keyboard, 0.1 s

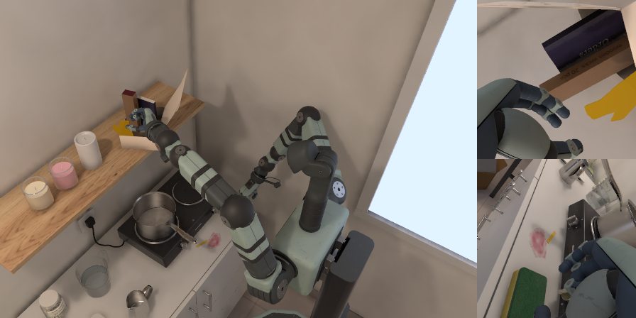R 99 1521 1185, 0 100 0, -82 0 -57, 28, tips 13 12 91, 13 67 91, 5 36 63, -8 34 56. L -306 939 1040, -91 33 25, -21 16 -96, 24, tips 13 -21 105, 20 -58 106, 6 -58 105, -8 -34 55. Camera 2466, 3 73 69, 100 -4 0

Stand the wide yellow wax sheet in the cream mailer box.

L> d7 f1 s13
